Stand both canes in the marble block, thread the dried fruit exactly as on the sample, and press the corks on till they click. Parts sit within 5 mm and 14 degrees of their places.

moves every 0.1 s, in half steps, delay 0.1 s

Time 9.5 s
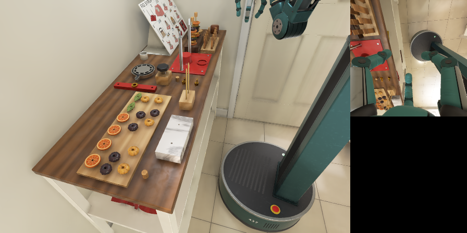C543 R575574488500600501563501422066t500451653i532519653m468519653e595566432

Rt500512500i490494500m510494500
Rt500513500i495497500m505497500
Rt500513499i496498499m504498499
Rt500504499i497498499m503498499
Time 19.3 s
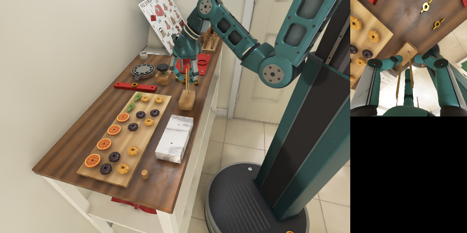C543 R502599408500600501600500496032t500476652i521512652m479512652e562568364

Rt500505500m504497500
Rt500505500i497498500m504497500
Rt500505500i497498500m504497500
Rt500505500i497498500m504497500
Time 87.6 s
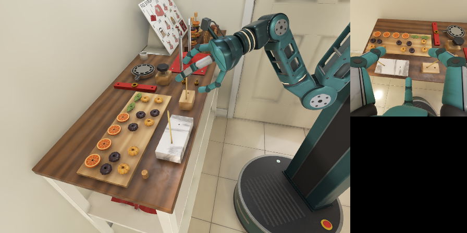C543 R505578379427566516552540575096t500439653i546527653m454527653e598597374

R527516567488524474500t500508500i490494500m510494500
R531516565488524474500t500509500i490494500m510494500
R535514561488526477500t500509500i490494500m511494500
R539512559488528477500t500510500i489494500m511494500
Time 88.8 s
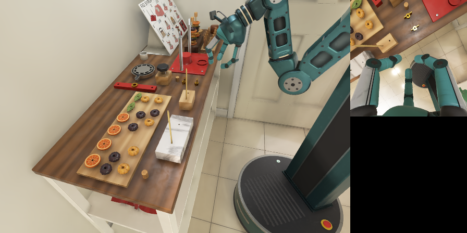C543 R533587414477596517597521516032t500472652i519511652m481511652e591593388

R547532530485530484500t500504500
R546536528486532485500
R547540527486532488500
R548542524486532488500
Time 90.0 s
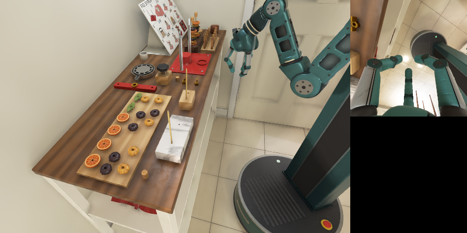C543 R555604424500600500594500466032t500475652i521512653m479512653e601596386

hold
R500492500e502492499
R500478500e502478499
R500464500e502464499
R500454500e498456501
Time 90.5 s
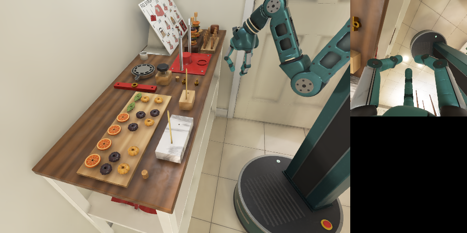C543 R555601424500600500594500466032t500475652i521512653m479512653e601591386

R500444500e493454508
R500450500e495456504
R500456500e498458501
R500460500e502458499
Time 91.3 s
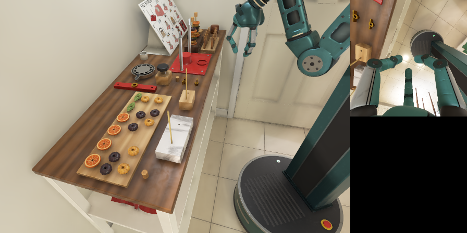C543 R555580423500600500594500466032t500475652i521512653m479512653e600572387

R500468500e505460494
R500480500e508472491
hold
hold
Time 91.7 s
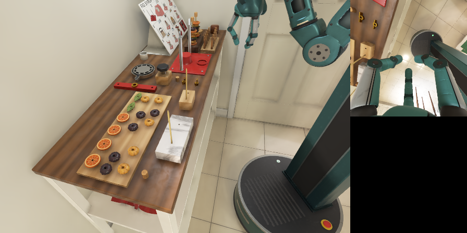C543 R555575424500600500594500466032t500475652i521512653m479512653e602566385

hold
hold
hold
B506500502
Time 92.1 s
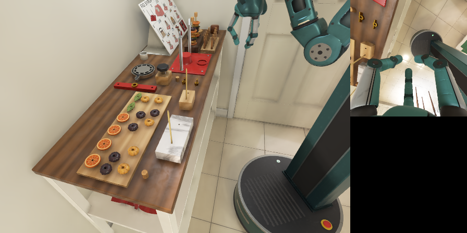C543 R555575424500600500594500466032t500475652i521512653m479512653e602566385

B518500505
B533500509
B545500512
B554501514
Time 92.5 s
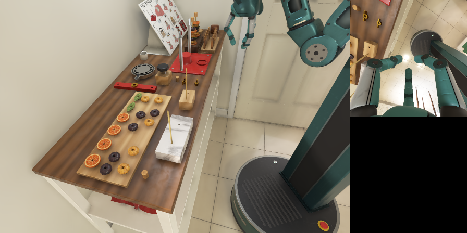C543 R546574420499600500594501467032t500475652i521512653m479512653e589566382

B559501516
B561501516
B559501515
B554501514
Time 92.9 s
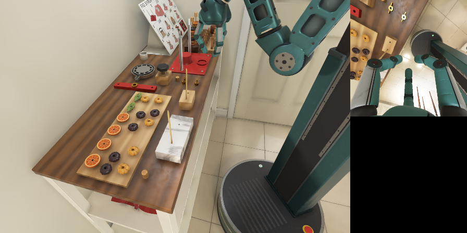C543 R518575408500600500596500472032t500475652i521512653m479512653e564566372

B545501511
B534500508
B521500504
hold
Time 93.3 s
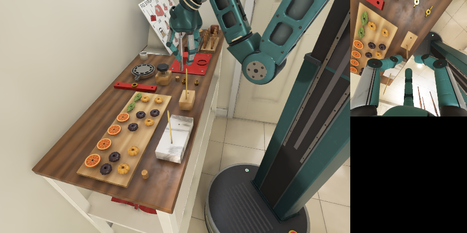C543 R498575400500600500597500475032t500475652i521512653m479512653e549566366

hold
hold
hold
hold
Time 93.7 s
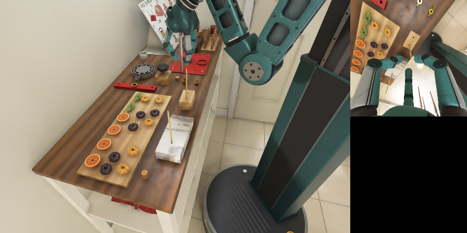C543 R500575400499600500597501475032t500475652i521512653m479512653e549566366

hold
hold
hold
R508514501500498500500
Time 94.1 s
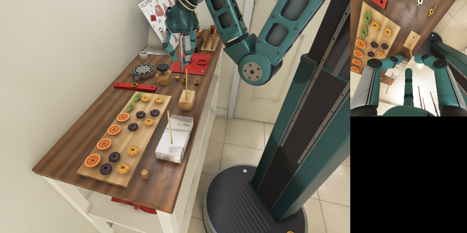C543 R498575400500600500597500475032t500475652i521512653m479512653e549566366

R509534498500494500500
R506556495500494500500
R503570498500496500500
R502576499
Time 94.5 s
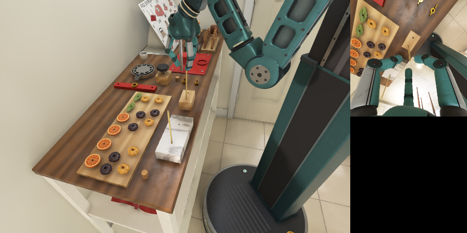C543 R500584399500600500598500478032t500475652i521512653m479512653e556568360

R502574499
R502556499
R500536500
R497520500
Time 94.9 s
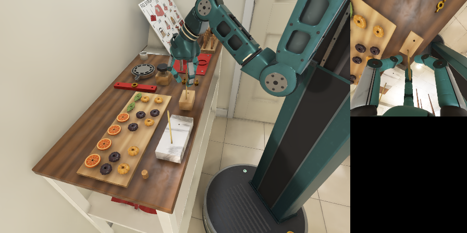C543 R500597399500600500598500479032t500475652i521512653m479512653e561569356

R499510498
hold
hold
hold
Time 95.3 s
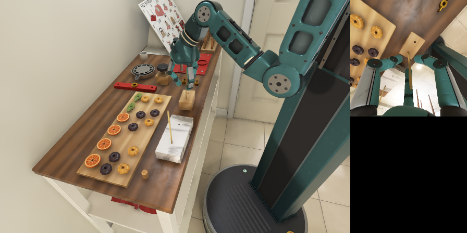C543 R500599399500600500598500479032t500475652i521512653m479512653e562569355

R500500503t500505500i495497500m505497500
R501500504
Rt500505500m505497500
Rt500505500i495497499m505497499
Rt500505500i495497500m505497500
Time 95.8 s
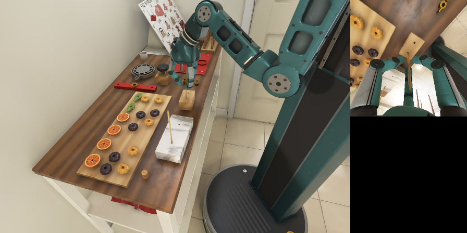C543 R500599399500600500598500479021t500481652i516509653m484509653e562569355

Rt500505500m505497500
Rt500505500i496498500m504497500
Rt500505500i495497500m505497500
Rt500505500i495497500m505497500
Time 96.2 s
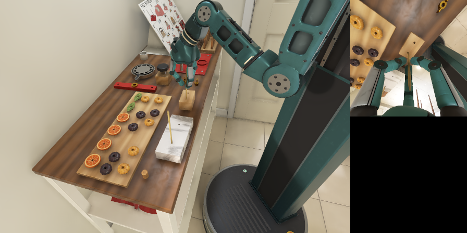C543 R500599399500600500598500479009t500487652i511506653m489506653e562569355

Rt500505500i495497500m505497500
Rt500505500i495497499m505497499
R500498500t500503498i495497497m505497497
R500486500t500506496i490494493m510494493
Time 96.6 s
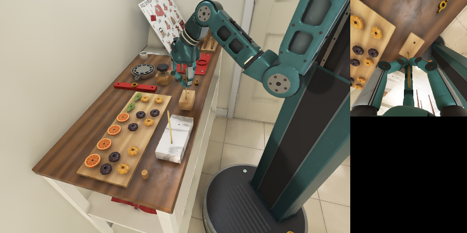C543 R500599399500600500598500479002t500491653i508505654m492504654e562569355

R499470498t500510494i486492490m515492490
R499454498502498499500t500510494
R498446494500496500500
R497458482500490500500
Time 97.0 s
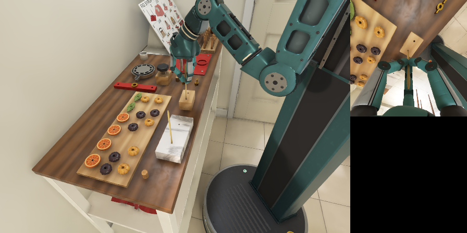C543 R500592399500600501598500480000t500491652i507504652m494504652e559569358

R495476469500484500500
R492490459500478500500
R491500452499472498500
R491504444499468498500
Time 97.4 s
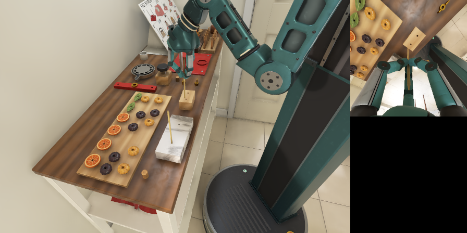C543 R499587392500600501600501493000t500491652i507504652m494504652e558569357

R490506440500466500500
R490506440498466501500
R489504438498468501500
R487506432500472500500
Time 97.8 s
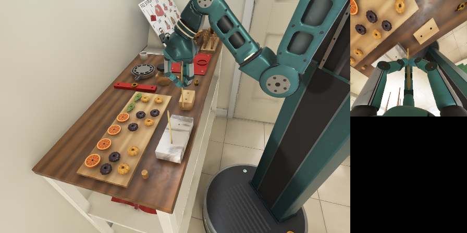C543 R496588379500600500598500518000t500491652i507504652m494504652e560569355

R487508430500478500500
R492506446497486500500
R496504468
R498504484
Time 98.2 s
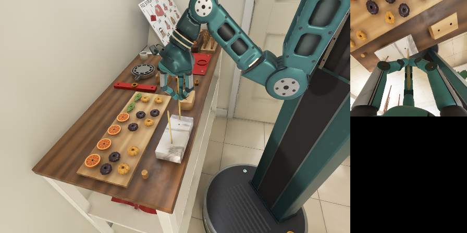C543 R494590367500600500595500532000t500491652i507504652m494504652e562569353

R497502492
R498500497
hold
hold
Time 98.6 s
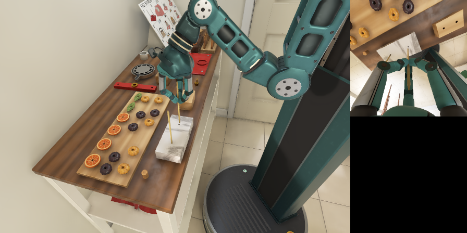C543 R493590365500600500595500532000t500491652i507504652m494504652e562569353

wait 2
R498506501503500500500
R497512502504498499500i488492492m513492491
R498512501
R498506501502500499500
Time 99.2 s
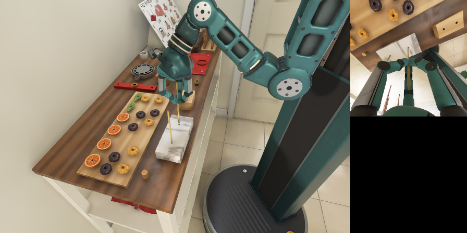C543 R493592365500600501595499532000t500491652i507504652m494504652e562569353

Ri488492492m512492492
Ri488492492m512492492
Ri488492492m512492492
Ri488491492m512492492
Ri488491492m512492492
Ri488491492m512491492
Ri488491492m512491492
R499500498i488491492m512491492
R497502500i489491492m512491492
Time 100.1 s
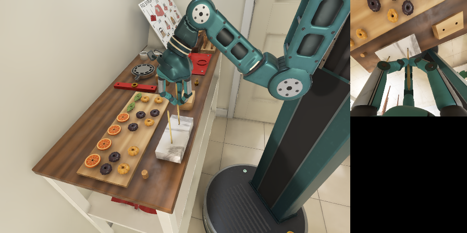C543 R493592365501600502595499532000t500491652i507504652m494504652e562569353

Ri489491492m512491492
R500504500i489491492m512491492
R500506500i489491492m512491492
R500510500i489491492m512491492
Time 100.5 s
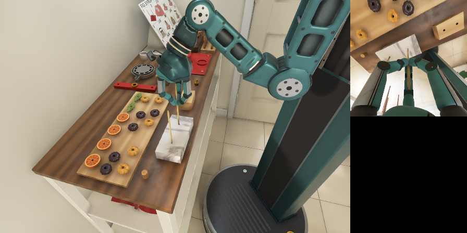C543 R492593365501600502595499532000t500491652i507504652m494504652e562569353

R500514500i489491492m512491492
R500518500i489491492m512491492
R500520500i489491492m512491492
R500522500i489491492m512491492
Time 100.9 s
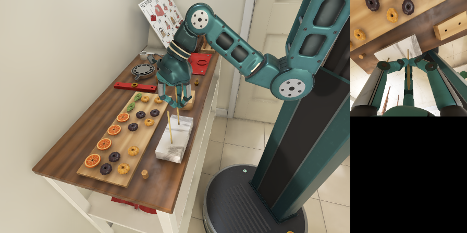C543 R492596365501600502595499532000t500491652i507504652m494504652e564569352

R500520500i489491492m512491492
R500516500i489491492m512491492
Ri489491492m512491491
Ri489491492m512491491
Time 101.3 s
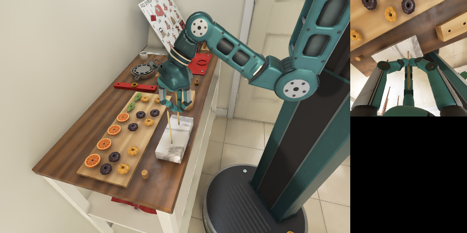C543 R492600365501600502595499532000t500491652i507504652m494504652e566569352

Rt500510495i489490493m512491492
Ri489490492m511491492
Rt500508496i491493494m509493494
Rt500503499i497497498m503498498
R500496500t500499500i501500500m499500500
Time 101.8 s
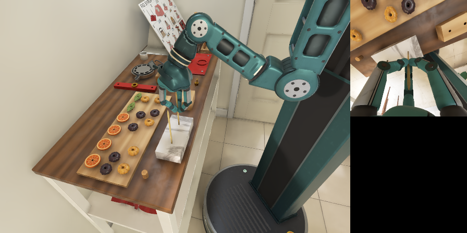C543 R492600365501600502595499532000t500491652i507504652m494504652e566569352

R500486500t500499500
R500470500t500498500i501501500m499501500
R500448500t500498499i502501499m498501499
R500432500t500494499i506503499m494504499
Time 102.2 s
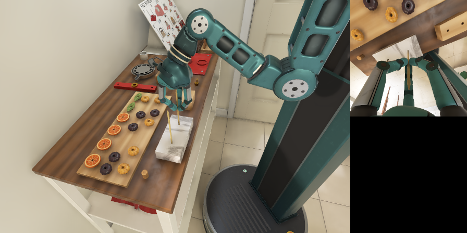C543 R492595365501600502595499532004t500489652i509505653m492505653e563569353

R494428502500498500500t500489500i510506500m489506500
R486434505500496500500t500484501i514508501m485508501
R466456511500492500500t500482501i516509501m484509501
R444484515499490498500t500481500i517510500m483510500
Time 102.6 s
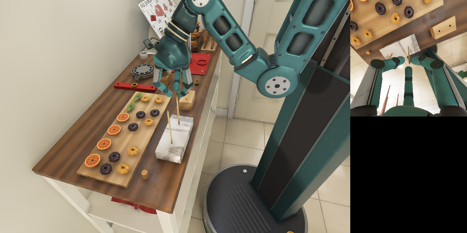C543 R490581366500600502594500534030t500475652i519511652m480511652e551568357

R427516519499486498500t500482500i517510500m483510500
R420538522500482500500t500486500i514508500m486508500
R418552524498482501500t500492500
R419556525498482501500t500497500
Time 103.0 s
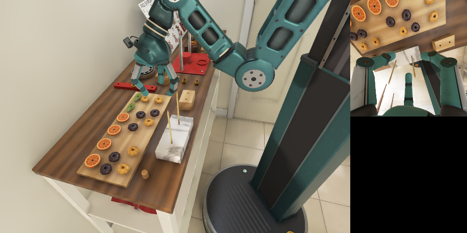C543 R475585371501600502589499545072t500455652i538522653m462522653e540565361

R421558524500482503500
R420560522500482503500
R418562524500482503500
R420560522500482503500
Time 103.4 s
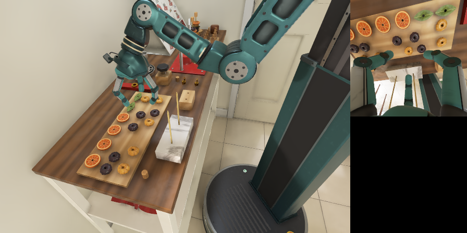C543 R457597376501600501583499556077t500453652i540523653m460523653e529560365

R428552521500484503500
R439544518500488503500
R455534513500490503500
R473522507
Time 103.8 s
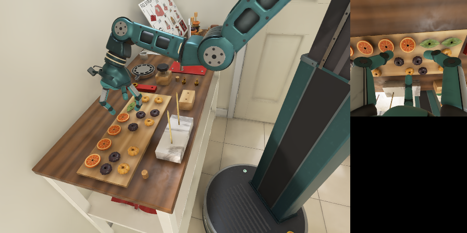C543 R443608381500600500576500565077t500453652i540523653m460523653e517552370

R486510505501498502500
R494504502
R499502498500498500500
hold
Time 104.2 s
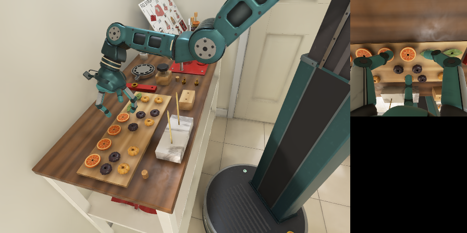C543 R440610382500600500575500566077t500453652i540523653m460523653e515550371

R500500500
hold
hold
R500512500t500505500i496497500m504497500
R499524498
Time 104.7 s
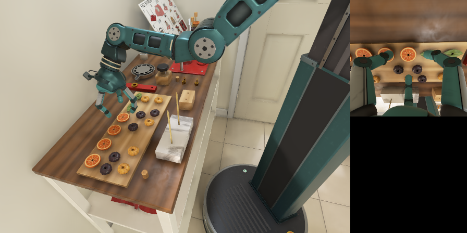C543 R440610382500600500574500567077t500453652i540523653m460523653e515550371

R497532500t500505500
R497534500t500505500i496497500m504497500
R500534500t500505500i496497500m505497500
R500528500t500505500i495497500
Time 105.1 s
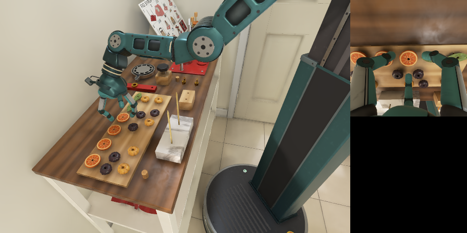C543 R440617382500600500574500567065t500460653i535520653m465520653e514549371

R500518500t500505500i495497500m505497500
R500510500t500505500i495497500m505497500
Rt500505500i495497500
Rt500505500i495497500m505497500
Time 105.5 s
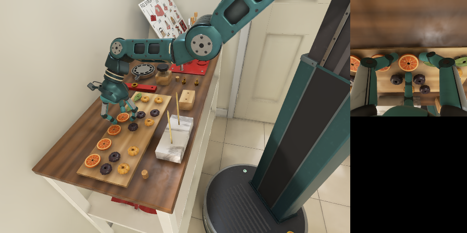C543 R440621382500600500574500567052t500466652i530517653m470517653e513548371

Rt500505500i495497500m505497500
R500498500t500501500i499499500m501499500
R500484500t500504499i494497498m505497498
R503466498t500507497i491495496m509495496
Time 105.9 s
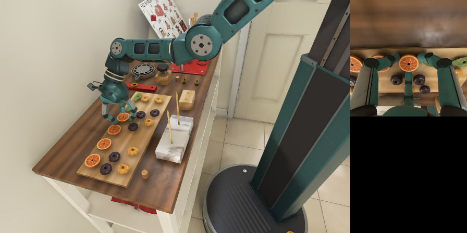C543 R440621382500600500574500567047t500468653i528516653m472516653e513549371

R514448489500502500500
R530436480500504500500
R552430469500506500500
R570432460500508500500
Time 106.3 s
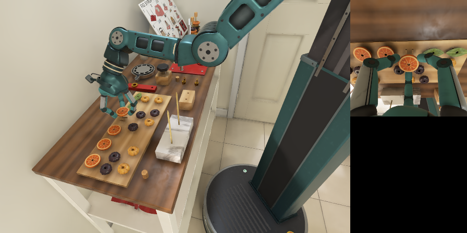C543 R444609379499600500576501565045t500469652i526515652m473515652e521555367

R577434456500508500500
R575434454499508498500
R575434454500508497500
R575434454500508497500
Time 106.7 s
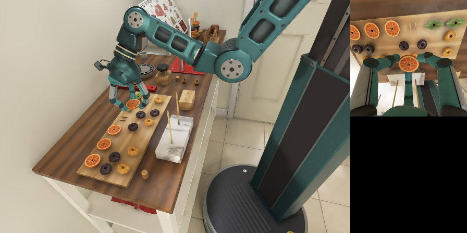C543 R460594369499600500579501561044t500470652i526515652m474515652e534563361

R569440459499508498500
R560448463499506498500
R544464472498504497500
R525478484
